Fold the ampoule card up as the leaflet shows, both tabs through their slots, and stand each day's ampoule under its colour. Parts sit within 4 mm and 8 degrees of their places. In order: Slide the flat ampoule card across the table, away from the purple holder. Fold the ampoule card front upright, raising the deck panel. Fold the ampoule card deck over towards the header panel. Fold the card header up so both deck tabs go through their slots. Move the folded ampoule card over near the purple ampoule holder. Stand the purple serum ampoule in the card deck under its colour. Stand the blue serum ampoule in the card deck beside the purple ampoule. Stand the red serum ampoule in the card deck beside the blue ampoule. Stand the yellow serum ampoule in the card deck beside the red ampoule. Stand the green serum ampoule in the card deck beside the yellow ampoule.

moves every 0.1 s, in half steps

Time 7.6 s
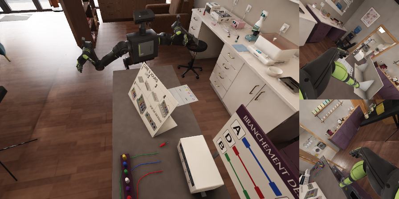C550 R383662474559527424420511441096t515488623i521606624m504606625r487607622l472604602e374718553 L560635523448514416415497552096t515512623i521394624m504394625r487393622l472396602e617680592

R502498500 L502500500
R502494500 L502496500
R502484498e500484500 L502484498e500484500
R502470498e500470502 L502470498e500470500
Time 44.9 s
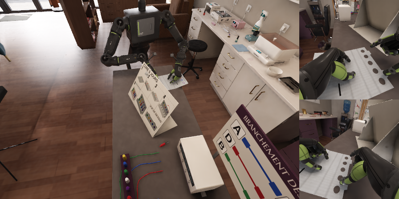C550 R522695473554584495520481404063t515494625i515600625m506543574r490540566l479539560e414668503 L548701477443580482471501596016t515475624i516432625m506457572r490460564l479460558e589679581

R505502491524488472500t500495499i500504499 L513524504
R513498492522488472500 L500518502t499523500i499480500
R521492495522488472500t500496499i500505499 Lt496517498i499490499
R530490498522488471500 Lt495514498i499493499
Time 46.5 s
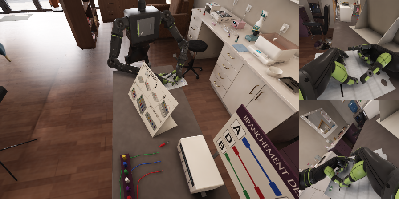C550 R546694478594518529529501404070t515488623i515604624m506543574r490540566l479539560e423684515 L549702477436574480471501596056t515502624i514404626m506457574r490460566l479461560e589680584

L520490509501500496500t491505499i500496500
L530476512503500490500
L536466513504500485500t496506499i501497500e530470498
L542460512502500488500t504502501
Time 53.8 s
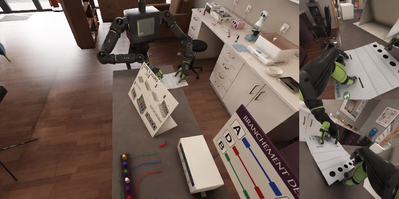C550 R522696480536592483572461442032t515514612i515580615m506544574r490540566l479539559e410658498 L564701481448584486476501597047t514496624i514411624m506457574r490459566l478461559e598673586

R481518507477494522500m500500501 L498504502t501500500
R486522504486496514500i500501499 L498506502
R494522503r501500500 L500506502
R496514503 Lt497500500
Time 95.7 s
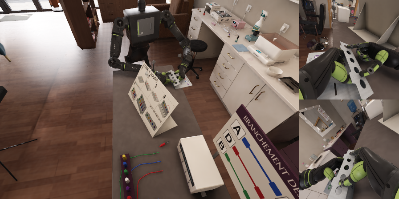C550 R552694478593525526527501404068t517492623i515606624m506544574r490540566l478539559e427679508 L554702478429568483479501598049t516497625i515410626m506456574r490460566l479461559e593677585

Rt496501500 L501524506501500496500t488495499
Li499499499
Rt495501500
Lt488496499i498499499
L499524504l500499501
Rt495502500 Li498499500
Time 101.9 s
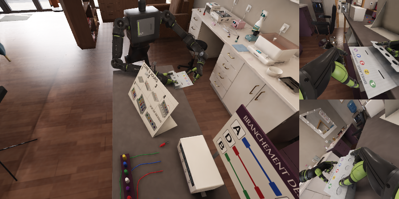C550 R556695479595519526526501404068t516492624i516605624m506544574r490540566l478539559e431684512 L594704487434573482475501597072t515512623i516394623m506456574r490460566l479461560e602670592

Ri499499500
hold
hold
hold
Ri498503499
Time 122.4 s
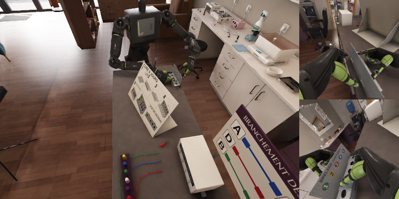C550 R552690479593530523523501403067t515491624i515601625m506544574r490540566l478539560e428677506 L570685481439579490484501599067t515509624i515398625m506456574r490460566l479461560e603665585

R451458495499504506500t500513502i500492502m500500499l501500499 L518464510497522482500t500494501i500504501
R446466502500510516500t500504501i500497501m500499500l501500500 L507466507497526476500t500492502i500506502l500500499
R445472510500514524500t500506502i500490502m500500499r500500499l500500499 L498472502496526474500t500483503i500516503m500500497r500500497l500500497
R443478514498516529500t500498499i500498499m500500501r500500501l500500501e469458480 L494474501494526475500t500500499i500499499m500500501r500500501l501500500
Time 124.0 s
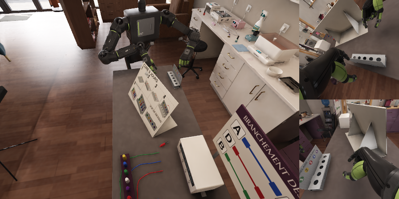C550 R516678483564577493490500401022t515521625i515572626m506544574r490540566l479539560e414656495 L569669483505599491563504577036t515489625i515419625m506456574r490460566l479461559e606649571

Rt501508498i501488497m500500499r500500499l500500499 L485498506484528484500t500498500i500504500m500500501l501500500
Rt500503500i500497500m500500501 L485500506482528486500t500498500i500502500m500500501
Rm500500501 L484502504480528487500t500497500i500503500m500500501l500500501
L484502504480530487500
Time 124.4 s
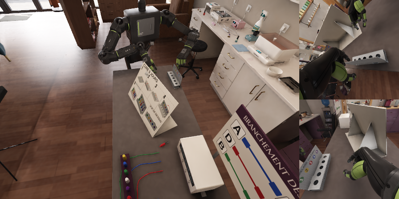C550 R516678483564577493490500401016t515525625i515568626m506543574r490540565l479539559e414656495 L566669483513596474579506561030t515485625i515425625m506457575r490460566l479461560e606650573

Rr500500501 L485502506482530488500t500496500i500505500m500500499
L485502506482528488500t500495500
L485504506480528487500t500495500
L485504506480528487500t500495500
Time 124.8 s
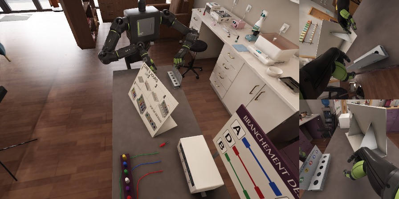C550 R516678483564577493490500401016t515525625i515569626m506543574r490540566l479539559e414656495 L563670484515589458591504541023t515480625i516428625m506457574r490460566l479461560e606652576

L484502504482528488500t500494499i500507499l500500499
L484502504482528488500t500499500i500501500
L487504506484524488500
L492502503491514493500t500501500l501500500
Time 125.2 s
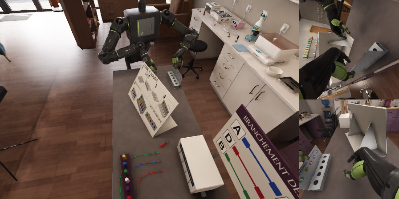C550 R516678483564577493490500401016t515525625i515569626m506543574r490540566l479539559e414656495 L560671484513582445597500523019t515478625i516430625m506457574r490460566l478461559e606654578

hold
Li499499500
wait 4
R500498502 L501498504
hold
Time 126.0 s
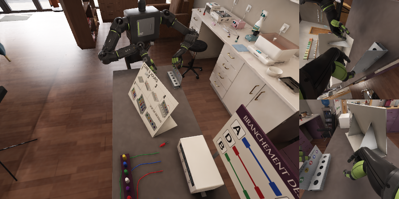C550 R516678483564577493490500401016t515525625i515569626m506543574r490540566l479539559e415656495 L560671484513582444597500522020t515478624i515429625m506457574r490460566l479461559e606654578

hold
hold
L497508496t500497500i500503500
L494520489500502500500t500493499i501508499m500500498r500500498l500500498
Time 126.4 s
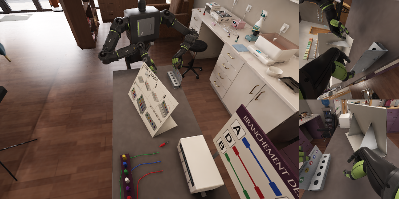C550 R516678483564577493490500401016t515525625i515569626m506543574r490540566l479539559e415656495 L560672483513582444598500522017t515476624i515431625m506457574r490460566l479461559e606654578

L494526487t500498500i500503500m500500501r499500500l499500500
L496526488t500501500i500499500m500500501r500500501l500500501
L497522494
L498518498t500497500i500503500
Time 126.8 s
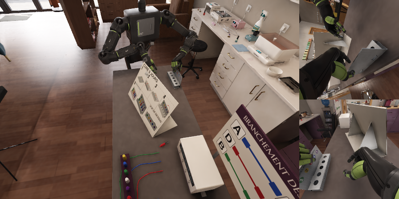C550 R516678483564577493490500401016t515525625i515569626m506543574r490540566l479539559e415656495 L559678481512582444598500521016t515475624i515432625m506457574r490460566l479461560e604657576

L500514498t500497499i500504499r500500499
L500510498t500497500i500503500r499500500
L500506500t500498500i500502500
Lt500495499i500506499m500500498r500500498l500500498
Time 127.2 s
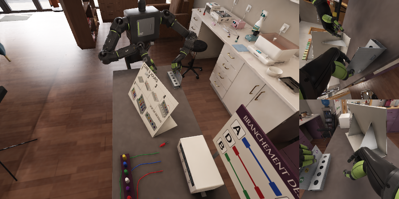C550 R516678483564577493490500401016t515525625i515569626m506543574r490540566l479539559e415656495 L559681480512582444598500521010t515471624i516436625m506457574r490460566l479461560e604658577

Lt500501500i500501500m500499500r501500500l500500499
Lt500497499i500504499m500500499r500500499
Lt500499501i500502501m500500501r500500501l500500501
hold
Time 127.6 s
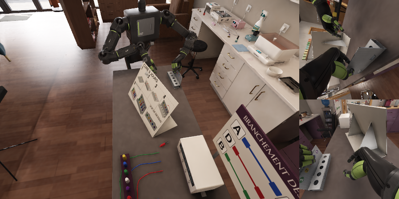C550 R516678483564577493490500401016t515525625i515569626m506543574r490540566l479539559e415656495 L559681480512582444598500522005t515469624i516440625m506457574r490460565l478461559e604658577

Lt499498501i500503501
Lt500496500i501505500
Lt500496500i501506500
Lt500496500i501506500
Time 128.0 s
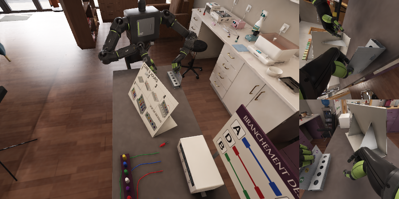C550 R516678483564577493490500401016t515525625i515569626m506543574r490540566l479539559e415656495 L559681480512582444598500522000t515465624i516445626m506456574r490460566l478461559e604658577

Lt500496500i501505499
Lt500496500i500504499
Li500501500
Lt500497499i500505499
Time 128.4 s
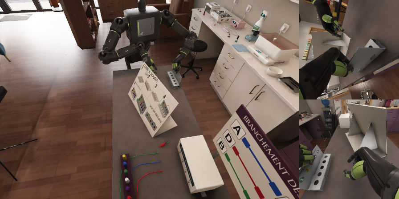C550 R516678483564577493490500401016t515525625i515569626m506543574r490540566l479539559e415656495 L559681480512582444598500522000t515462625i516447626m506456574r490460566l478461559e604658577

Lt501493497i502510496m500500497r500500497l501500498
Lt501491497i502511496
Lt501490497m500500497r500500497l501500497
Lm500500497r500500497
Lm500500497r500500497l501500498
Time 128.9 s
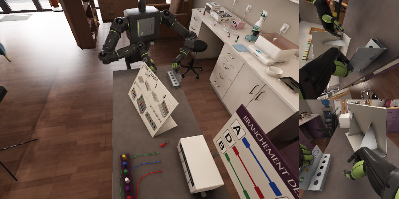C550 R516678483564577493490500401016t515525625i515569626m506543574r490540566l479539559e415656495 L559681480512582444598500522000t515462624i517449625m506456570r490460562l479461556e604658577

Lm500500497r500500497l500500498
L498496502
L498484502m500500497r500499497l500500498
L498472502
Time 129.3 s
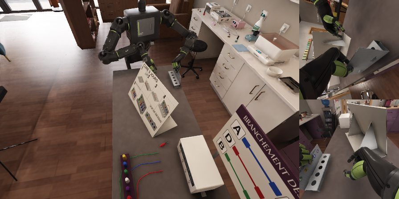C550 R516678483564577493490500401016t515525625i515569626m506543574r490540566l479539559e415656495 L559679480512582444598500521000t515462624i517449625m506456566r491460558l479461554e604658576

L499468504m500500497l500499498
L497468507500498500500m500499498r499499498
L494472513500496500500
L489478522498492500500
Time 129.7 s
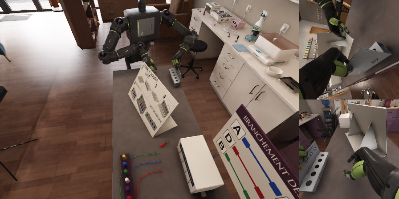C550 R516678483564577493490500401016t515525625i515569626m506543574r490540566l479539559e415656495 L558673482514582444597500524000t515461624i517449625m506455564r490459556l478460552e605655576

L484480531498488500500m500499499r500498499l500499499
L481482537500488500500e513490516
L481482539500488500500
L481482537500486500500
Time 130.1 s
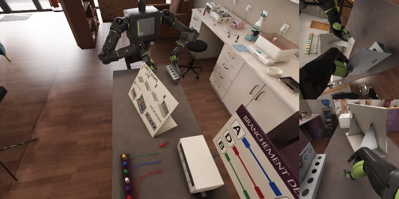C550 R516678483564577493490500401016t515525625i515569626m506543574r490540566l479539559e415656495 L555669490519582446594500533000t515461624i517449625m506455563r490457556l478459551e607654580

L486486528500490500500
L491490520500494500500
hold
L497498505
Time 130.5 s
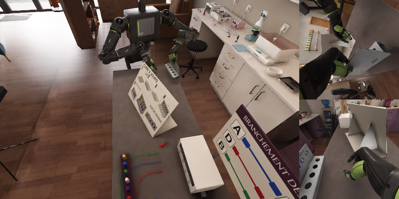C550 R516678483564577493490500401016t515525625i515569626m506543574r490540566l479539559e415656495 L553668493521582446593500537000t515461624i517449625m506454563r490457556l478459551e608653581

hold
hold
hold
B499498501
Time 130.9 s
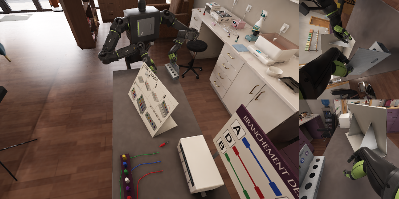C550 R516678483564577493490500401016t515525625i515569626m506543574r490540566l479539559e415656495 L553668493521582447593500537000t515461624i517449625m506454563r490457556l478459551e608653581

B496493502
B491485505
R492498503 B487477507
B483469509
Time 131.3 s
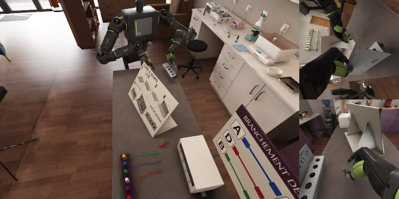C550 R510678485564577494491500400016t515525625i515569626m506543574r490540566l479539559e409656495 L546668495522582447592500539000t515461624i517449625m506454563r490457556l478459551e601653583

R492498501 B479463511
B476456514
B473452516
B471447517
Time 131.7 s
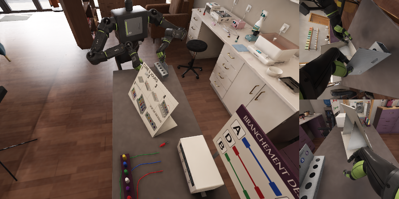C550 R492679488564577497496500400016t515525625i515569626m506543574r490540566l479539559e392656494 L527668500524582448590500543000t515461624i517449625m506454563r490457556l478459551e580653590

B469444517
B468443518
B467441519
B468440519
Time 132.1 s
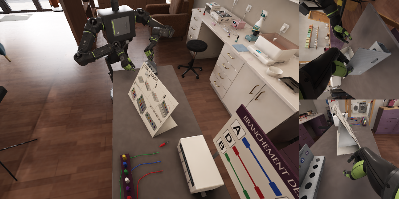C550 R468678490564577501502500400016t515525625i515569626m506543574r490540566l479539559e368656491 L503668505527582449588500548000t515461624i517449625m506455563r490457556l478459551e551653598

B469442518
B469444517
B471448516
B473451515
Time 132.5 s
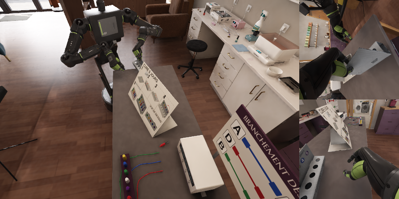C550 R445678491564577504507500400016t515525625i515569626m506543574r490540566l479539559e346656486 L479668507530582451585500552000t515461624i517449625m506455563r490457556l478459551e522653603

B476456514
B479462512
B482469510
B486476508
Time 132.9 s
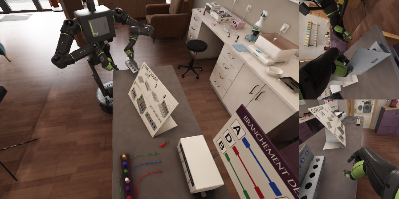C550 R430678491564577507510500401016t515525625i515569626m506543574r490540566l479539559e330656483 L464668508532582452583500555000t515461624i517449625m506454563r490457556l478459551e502653606

B491484505
B496492503
B499495502
Lt502491497 B502490503
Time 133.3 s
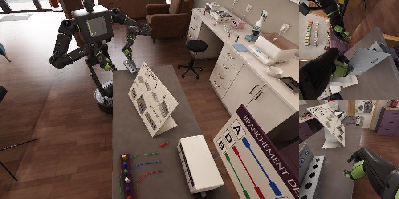C550 R428678491563577507511500401016t515525625i515569626m506543574r490540566l479539559e326656481 L462668509532582452583500556000t515461624i517449625m506454563r490457556l478459551e496653607

B505479507
B508468511
B510458514
B511450516
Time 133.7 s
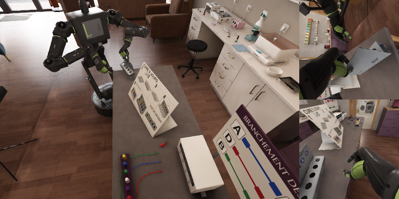C550 R421678481563577509515500401016t515525625i515569626m506543574r490540566l479539559e320656470 L454668500534582453581500559000t515461624i517449625m506455563r490457556l478459551e487654599

B512445519
B514443520
L503498506500498500500 B515441520
B514442520
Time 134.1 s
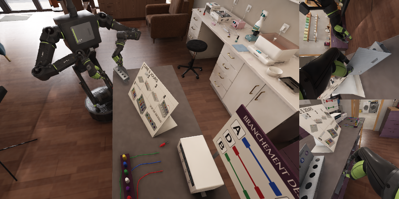C550 R411678464563577513521500402016t515525625i515569626m506543574r490540566l479539559e312656447 L443668485537582456577500564000t515461624i517449625m506455563r490457556l478459551e470653587

B513445519
B511451517
B509458514
B508467511
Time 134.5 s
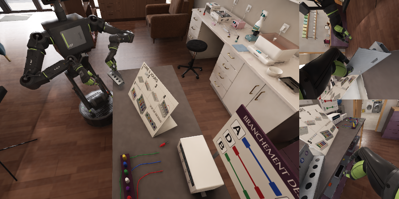C550 R403679449562577517526500403016t515525625i515569626m506543574r490540566l479539559e305656426 L433667471539582458573499568000t515461624i517449625m506455563r490457556l478459551e456653575

B506477508
B503488504
B502496502
B504496502
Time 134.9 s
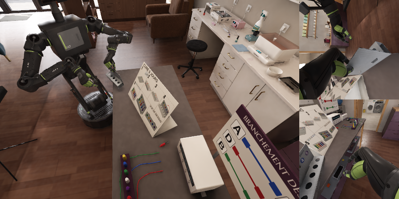C550 R402678446562577517527500404016t515525625i515569626m506543574r490540566l479539559e304656420 L433667468540582459572500569000t515461624i517449625m506455563r490457556l478459551e452653571

B510490504
B516484507
B522478510
B527473512
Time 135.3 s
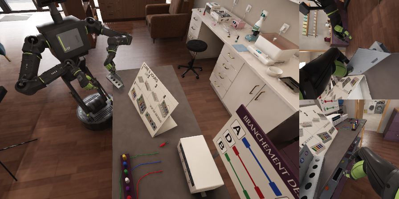C550 R405678436561577518529500404016t515525625i515569626m506543574r490540566l479539559e305656410 L434667460541582459571500571000t515461624i517449625m506455563r490457556l478459551e451653563

B532469513
B536465515
B540462517
B542459518
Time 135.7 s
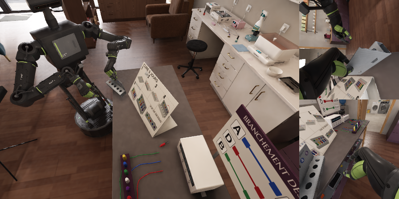C550 R410678417560577521534500406016t515525625i515569626m506543574r490540566l479539559e312656387 L439668442543582461567500574000t515461624i517449625m506455563r490457556l478459551e450653547

B545456519
B547454520
B549453521
B550452521
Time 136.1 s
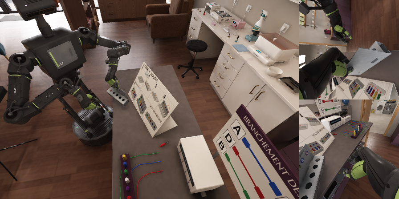C550 R419678392559577525540500408016t515525625i515569626m506543574r490540566l479539559e323656357 L446668419545582464562500578000t515461624i517449625m506455563r490457556l478459551e451653525

B550452521
B550453521
B549454521
B547455520
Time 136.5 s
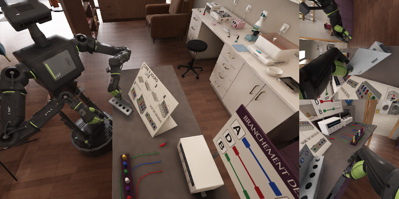C550 R430679367557577529546500411016t515525625i515569626m506543574r490540566l479539559e336656326 L455668396547582467557500582000t515461624i517449625m506455563r490457556l478459551e453653503

B545456520
B542459518
B538463516
B534468514
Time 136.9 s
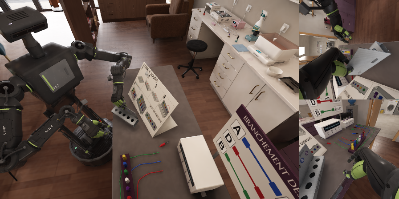C550 R439679347555577532550500414016t515525625i515569626m506543574r490540566l479539559e349656300 L463668377549582470553500585000t515461624i517449625m506455563r490457556l478459551e455653483

B531471513
B525475511
B520480509
B515485507
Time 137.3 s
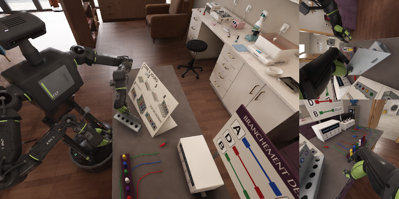C550 R446679336554577534553500415016t515525625i515569626m506543574r490540566l479539559e358656285 L469668367550582472550500587000t515461624i517449625m506455563r490457556l478459551e458653472

Lt503491497 B509491504
B504496502
hold
hold
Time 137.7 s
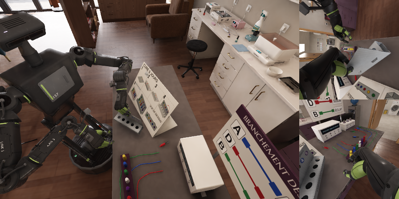C550 R447678335554577534554500416016t515525625i515569626m506543574r490540566l479539559e360656281 L469667366550582472549500587000t515461624i517449625m506455563r490457556l478459551e458653469

hold
hold
hold
hold
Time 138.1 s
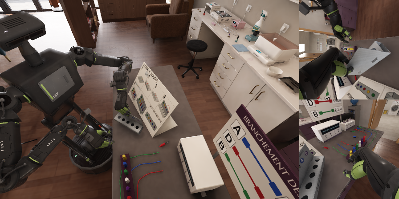C550 R447679335554577534554500416016t515525625i515569626m506543574r490540566l479539559e360656282 L470668365550582472549500587000t516461624i517449625m506455563r490457556l478459551e458653469

hold
hold
L500508488500498500500
L504520473500494500500
L506524469500494500500
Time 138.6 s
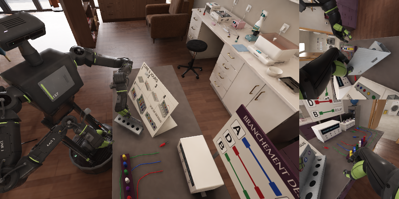C550 R447678335554577534554500416016t515525625i515569626m506543574r490540566l479539559e360656281 L470670363550582473547500588000t516461624i517449625m506455563r490457556l478459551e458655466

L504524471500494500500
L502524473500494498500
L501524478500496498500
L500522488
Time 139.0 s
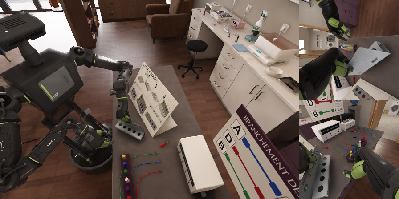C550 R447678335554577534554500416016t515525625i515569626m506543574r490540566l479539559e360656281 L472676357552582475544500590000t516461624i517449625m506455563r490457556l478459551e458658460

L502518498
L501514506
L504510512
L504508514
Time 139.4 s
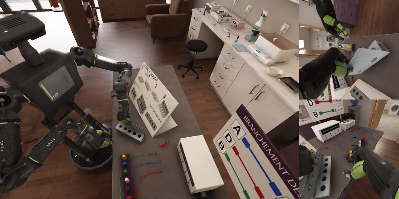C550 R447678335554577534554500416016t515525625i515569626m506543574r490540566l479539559e360656281 L472679357552582475544500590000t516461624i517449625m506455563r490457556l478459551e457660461

L504506514
L504506512
L503504510
hold
